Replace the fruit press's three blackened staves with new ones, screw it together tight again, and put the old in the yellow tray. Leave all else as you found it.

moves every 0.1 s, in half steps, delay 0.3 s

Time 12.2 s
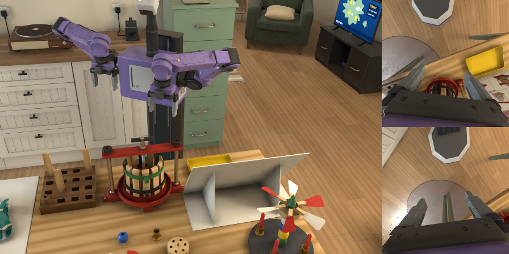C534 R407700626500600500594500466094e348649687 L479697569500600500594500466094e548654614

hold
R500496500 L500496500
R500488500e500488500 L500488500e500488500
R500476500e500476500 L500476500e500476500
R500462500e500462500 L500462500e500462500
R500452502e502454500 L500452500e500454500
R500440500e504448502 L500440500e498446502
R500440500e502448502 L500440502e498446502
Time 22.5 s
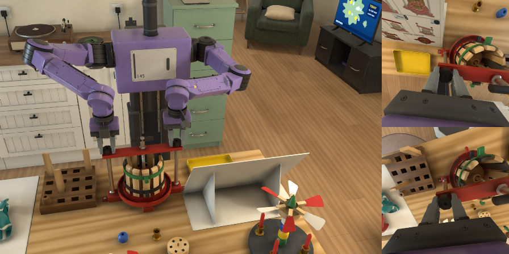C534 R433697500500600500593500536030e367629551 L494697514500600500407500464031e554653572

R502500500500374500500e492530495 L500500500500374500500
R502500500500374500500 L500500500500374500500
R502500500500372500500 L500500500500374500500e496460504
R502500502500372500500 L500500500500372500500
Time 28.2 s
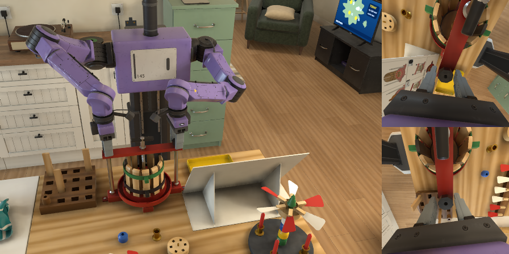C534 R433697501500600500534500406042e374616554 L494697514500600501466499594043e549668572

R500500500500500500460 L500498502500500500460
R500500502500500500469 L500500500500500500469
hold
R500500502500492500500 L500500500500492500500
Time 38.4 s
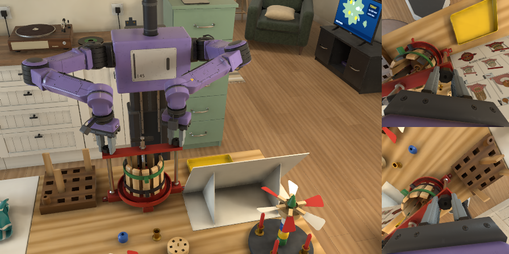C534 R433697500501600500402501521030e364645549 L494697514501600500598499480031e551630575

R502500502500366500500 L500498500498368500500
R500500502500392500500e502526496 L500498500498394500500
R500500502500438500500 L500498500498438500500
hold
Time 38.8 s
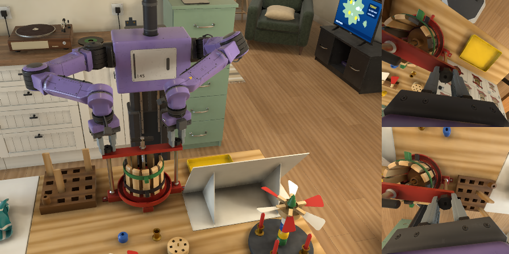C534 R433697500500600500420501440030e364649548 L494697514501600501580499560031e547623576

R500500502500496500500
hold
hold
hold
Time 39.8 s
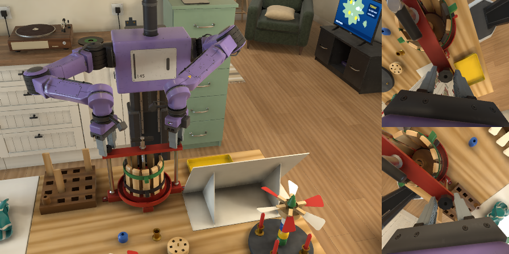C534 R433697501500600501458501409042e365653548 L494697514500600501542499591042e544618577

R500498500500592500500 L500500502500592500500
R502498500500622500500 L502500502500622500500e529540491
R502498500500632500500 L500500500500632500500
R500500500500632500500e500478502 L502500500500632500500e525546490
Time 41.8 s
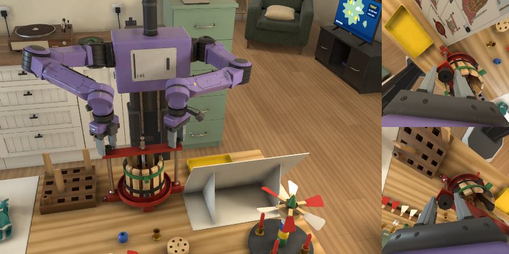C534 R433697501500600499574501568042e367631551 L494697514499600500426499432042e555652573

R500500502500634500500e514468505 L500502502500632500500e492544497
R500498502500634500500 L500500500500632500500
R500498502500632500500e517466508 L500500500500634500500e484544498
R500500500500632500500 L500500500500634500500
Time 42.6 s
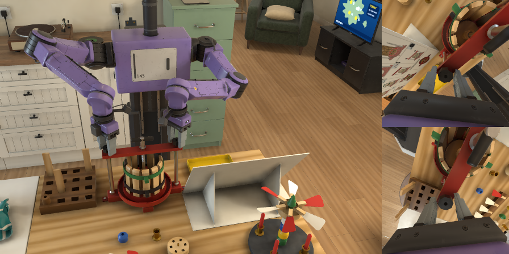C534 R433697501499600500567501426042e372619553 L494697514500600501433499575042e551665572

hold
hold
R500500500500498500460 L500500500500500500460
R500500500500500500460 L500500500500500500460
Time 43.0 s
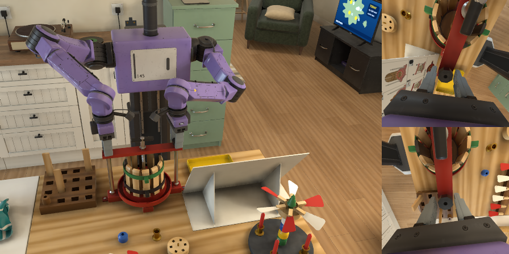C534 R433697501499600501534501406042e374616554 L494697514500600501466499594042e549668572

R500500500500500500466 L500500500500500500469
hold
R500500502500492500500 L500500500500492500500
R500500502500452500500 L500500500500454500500
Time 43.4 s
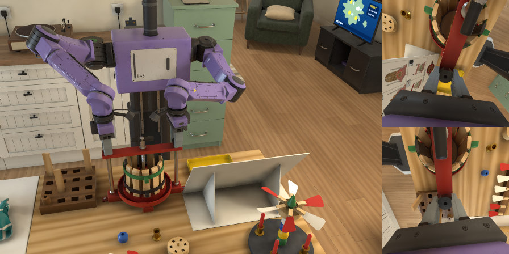C534 R433697500499600501534501406030e374616554 L494697514500600501466499594031e549668572

R500500502500408500500e480528494 L500500500498408500500e516474500
R500500502500376498500 L500500500498378500500
R502500502500368498500e477542490 L500500500500368500500e516464502
R502500502500366500500 L500500500500368500500
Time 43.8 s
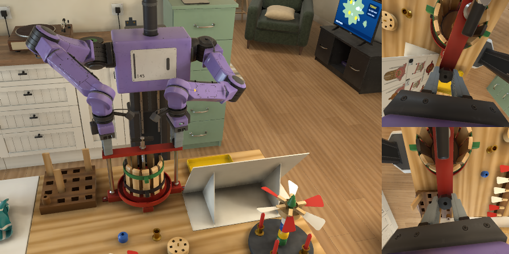C534 R433697500499600501542501409030e374617554 L494697514500600501458499591031e549667572

R502500502500366498500e481540492 L500500500500366500500e512462501
R502500502500366498500 L500500500500366500500
R502500502500366500500e485540492 L500500500500366500500e508462501
R502500502500366500500 L500500500500368498500
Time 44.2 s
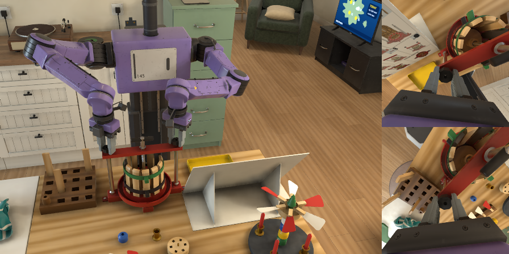C534 R433697500499600500594501466030e370623552 L494697514499600500406499533031e552660572

R502500502502366500500 L500500500500368498500e506462505
R502500502502366500500 L500500500500368500500
R502500502502366500500e490534495 L500500500500366500500e500462502
R500500502500364500500 L500500500500366500500
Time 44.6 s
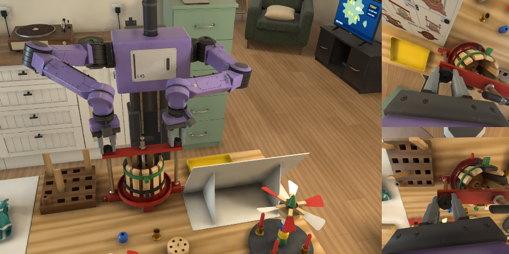C534 R433696500499600499588501548030e367630551 L494697514499600500413499451031e554653572

R500500502502364500500 L500500500500366500500e494460501
R500500502500366500500 L500500500500368500500
R502500502500366500500e496530496 L500500500502368500500e492462503
R502500502500366500500 L500500500502368500500
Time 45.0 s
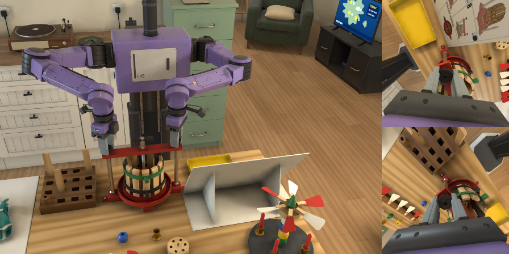C534 R433696500500600499522501597030e365636550 L494697514500600499479499402031e555645573

R502500502500366500500 L500500500500366500500e489462505
R502500502500366500500 L500500500500366500500
R502500502500366500500e500530496 L500500500500366500500e485462505
R502500502500366500500 L500500500500368500500
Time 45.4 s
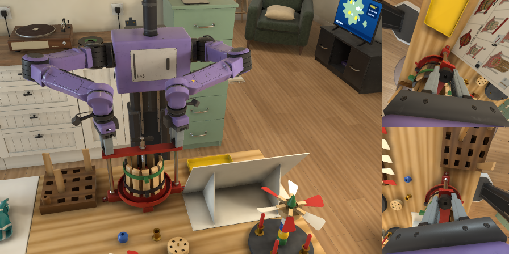C534 R433696500501600499441501581030e364641549 L494697514500600499559499419031e553637574

R502500502500366500500 L500500500500368500500e481462506
R502500502500366500500 L500500500500368500500
R502500502500366500500e502530496 L500500500500366500500e479462510
R502500502500366500500 L500500500500366500500
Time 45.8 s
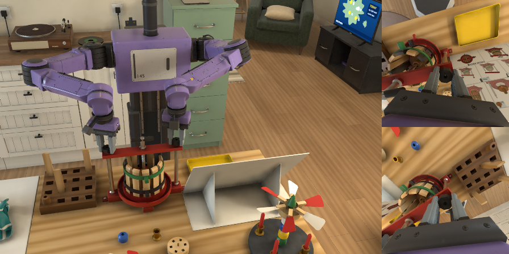C534 R433696500501600500401501510030e364645549 L494697514501600500600499491031e551629575

R502500502500374500500 L500500500500374502500e477464510
R502500502500412500500 L500500500500414500500
hold
R502500502500488500500
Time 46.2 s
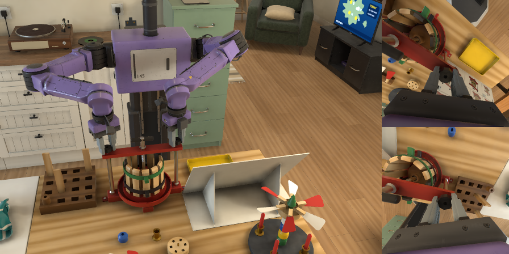C534 R433696500500600501426501432030e365650548 L494696514501600501573499569031e546622577

hold
hold
R502500502500500500512 L500500500498500500512
hold
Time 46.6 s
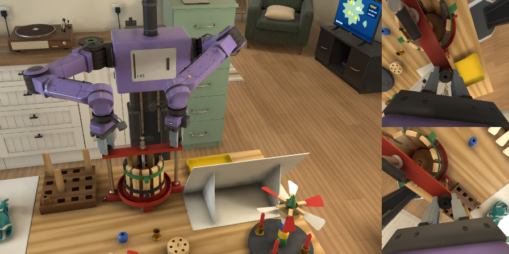C534 R433696500500600501457501410030e365652548 L494696514500600501542499591031e544618577

R500500500
hold
R500500500500508500500 L500498500502508500500
R500500500500548500500 L500500502502548500500e515518495
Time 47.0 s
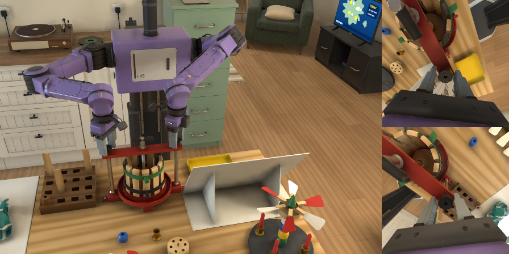C534 R433696501500600501458501409042e365652548 L494697514500600500542500591043e544618578

R500500500500592500500e498486502 L500500502500592500500
R500500500500622500500 L502500502500622502500
R502498500500632500500 L502500500500632500500e527542491
R500498500500632500500 L502500498500632500500
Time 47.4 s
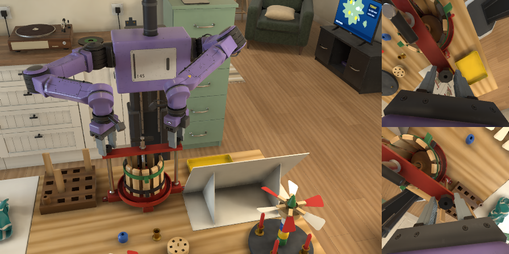C534 R433697501500600501436501423042e365651548 L494696514501600501564499577043e546621577

R500500500500634500500e500478502 L498500500500634500500e521546490
R498500500500632500500 L500500500500632500500
R500500500500632500500 L500500500500632500500e517546492
R500500500500632500500 L500500500500632500500
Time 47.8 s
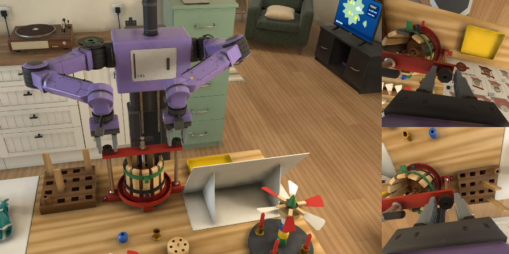C534 R433696501501600500400501496042e364646549 L494696514500600500600500504043e550628575

R502500502500634500500e504476502 L500500500500634500500e513546493
R500498502500634500500 L500500500500634500500
R500500500502634500500e504478502 L500502500500632500500e509544495
R500498500502632500500 L500500500500632500500
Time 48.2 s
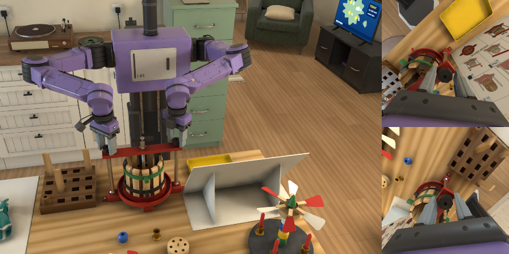C534 R433697500501600500424501565042e364642549 L494696514500600500576500435043e553634574

R500500500500632500500 L500502500500632500500e506548497
R500500500500632500500 L500500500500632500500
R500500500500634500500e508474505 L500500502500632500500e503546494
R500498500500634500500 L500500502498634500500
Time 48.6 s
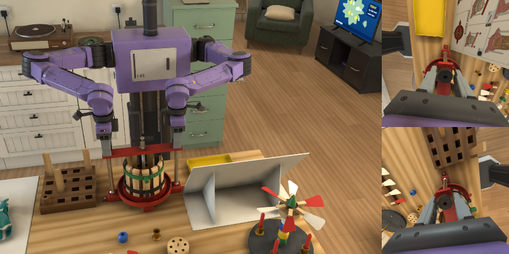C534 R433696501500600500498500600042e365638550 L494696514500600500502500400043e554642573

R500498500500632500500e508474505 L498502502500634500500e498544498
R500498500500632500500 L500500500500632500500
R500500502500632500500e512470505 L500500500500632500500e492542497
R500500500500634500500 L500500500500632500500
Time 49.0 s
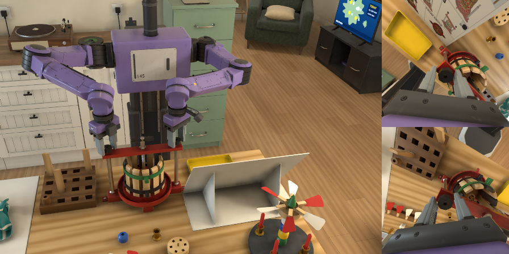C534 R433696500500600499574501568042e366632551 L494696514500600500426499432043e554650573

R500500502500632500500e514468505 L500500500500634500500e490546497
R500500500500634500500 L500500500500632500500
R500500500500632500500e517468508 L500500500500632500500e484546502
R500500500500634498500 L500500500500632500500
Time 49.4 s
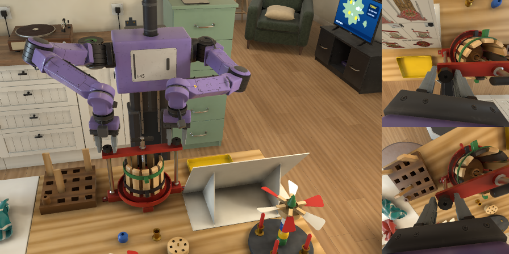C534 R433696501499600500599501490042e369626552 L494696514500600500400500510043e553657572

R500500500500624498500e519468510 L500500500500626500500
R500498500500586500500 L500500500500586500500
L500500502500542500500
R500498500500510500500
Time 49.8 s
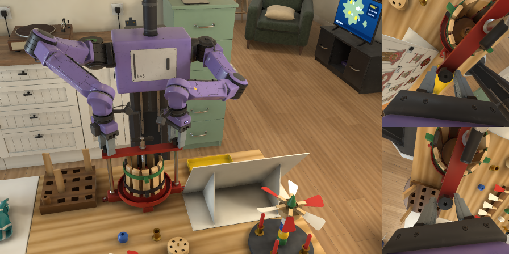C534 R433697501500600500550500414042e373618554 L494696514500600501449499586043e550666572

hold
hold
R500500502500500500460 L500500500500498500460
R500500502500500500460 L500500500500498500460
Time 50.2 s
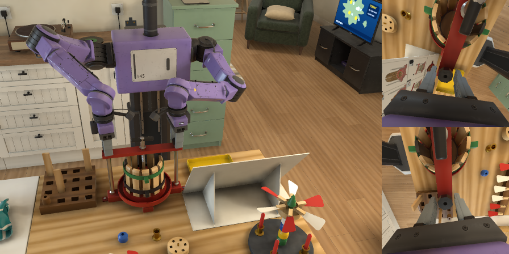C534 R433696500500600500534501406042e374616554 L494696514500600501467499594043e549668572

R500500500500500500460 L500500500500500500460
hold
R500500502500492500500 L500500500500492500500
R502500502500452500500e488516495 L500500500500452500500e506490501
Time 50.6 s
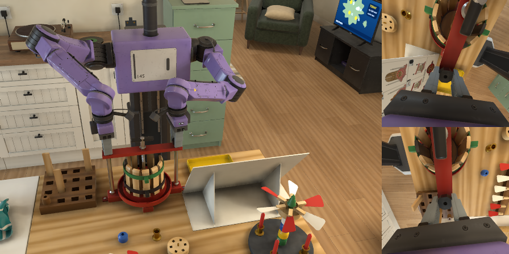C534 R433696500500600501534501406030e374616554 L494696514500600501466499594031e549668572

R502500502500406500500 L500500500500406500500
R502500502500374500500e477538490 L500500500498376500500e518466502
R502500502500366500500 L500500500498366500500
R502500502500364500500e479542492 L500500500500366500500e514462501
R502500502500364500500 L500500500500364500500
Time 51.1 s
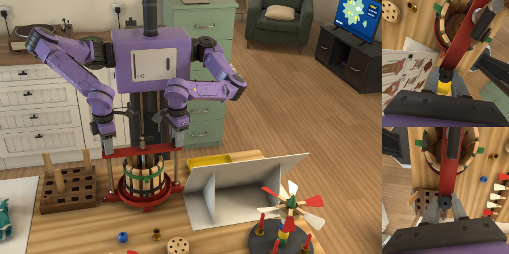C534 R433696500500600500557501418030e372618553 L494696514500600501443499582031e550665572

R502500502500362500500e483540492 L500500500500366500500e510462501
R502500502500362500500 L500500500500364498500e508458501
R502500502500364500500 L500500500500366498500e508462505
R502500502500364500500 L500500500500364498500
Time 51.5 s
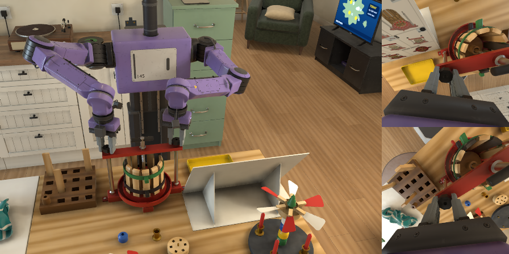C534 R433696500499600500599501488030e369625552 L494696514499600500401499511031e553658572

R500500502500364498500 L500500500500366500500e502458502
R500500502500362500500e490532495 L500500500500364500500e500460504
R500500502500364500500 L500500500500366498500
R500500502500364500500 L502500500500364498500e496460504
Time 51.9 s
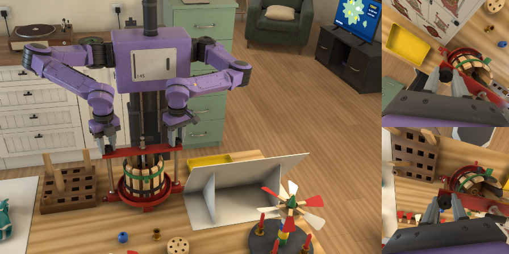C534 R433696500499600499566501575030e366633550 L494696514499600500435499424031e555648573

R500500502500364500500 L502500500500366500500
R500500502500362500500e496532496 L502500500500364500500e492458503
R500500502500362500500 L502500500500366500500
R500500502500364500500 L502500500502364500500e487460505
